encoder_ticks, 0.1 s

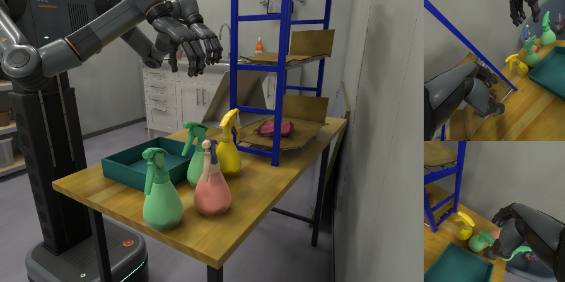R joints 47 12 -38 100 17 -98 58, 600 35 328, -3 12 -99, 100 -1 -3, 64, tips 16 6 123, 27 87 125, 6 87 124, -16 87 121. L joints -3 47 9 140 49 -86 17, 471 300 325, 6 -2 -100, -96 26 -6, 52, tips 17 -13 123, 27 -81 124, 6 -81 124, -16 -81 121. Torso joints 723. Base. Camera 1117 -610 413, -53 78 -34, 83 56 -1
2580,2186,1616,3184,2237,937,2704,64,16,6,123,27,87,125,6,87,124,-16,87,121,2013,2579,2153,3639,2602,1069,2237,52,17,-13,123,27,-81,124,6,-81,124,-16,-81,121,723,0,0,2048

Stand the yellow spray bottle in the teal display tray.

2665,2186,1516,3065,2272,1003,2792,64,16,6,123,27,86,125,6,87,124,-17,87,121,2014,2580,2154,3639,2605,1067,2237,52,17,-13,123,26,-80,124,6,-81,124,-15,-81,121,722,0,0,2048
